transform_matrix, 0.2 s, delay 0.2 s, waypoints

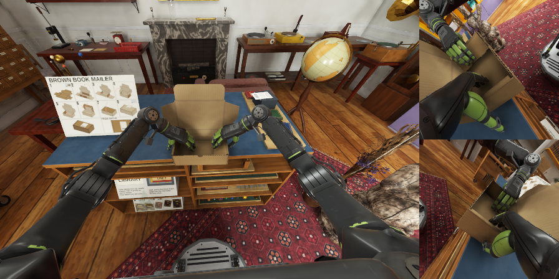R 532 -114 875, 5 12 -99, 3 99 12, 54, tips 16 35 123, 21 102 125, 4 104 125, -12 105 122, -28 100 104. L 543 105 860, 9 5 -99, 7 100 5, 96, tips 15 12 123, 21 -106 124, 4 -106 125, -13 -107 121, -28 -104 102. Base. Head -4 47. Camera 100 -5 1393, 68 -5 -73, -7 -100 0
right matrix: -0.999 0.028 0.046 0.532 0.033 0.992 0.119 -0.114 -0.042 0.121 -0.992 0.875; gripper: 0.054; thumb: 0.016 0.035 0.123; index: 0.021 0.102 0.125; middle: 0.004 0.104 0.125; ring: -0.012 0.105 0.122; little: -0.028 0.100 0.104
left matrix: -0.993 0.071 0.092 0.543 0.076 0.996 0.048 0.105 -0.088 0.054 -0.995 0.860; gripper: 0.096; thumb: 0.015 0.012 0.123; index: 0.021 -0.106 0.124; middle: 0.004 -0.106 0.125; ring: -0.013 -0.107 0.121; little: -0.028 -0.104 0.102
base: 0.000 0.000 0.000
head: -0.069 0.819

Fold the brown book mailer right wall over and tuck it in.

right matrix: -0.998 0.032 0.045 0.533 0.037 0.993 0.113 -0.113 -0.041 0.114 -0.993 0.873; gripper: 0.053; thumb: 0.015 0.034 0.123; index: 0.021 0.102 0.126; middle: 0.004 0.104 0.126
left matrix: -0.995 0.069 0.079 0.542 0.076 0.992 0.096 0.109 -0.071 0.102 -0.992 0.847; thumb: 0.015 0.013 0.123; index: 0.021 -0.105 0.124; middle: 0.004 -0.104 0.127
head: -0.059 0.816
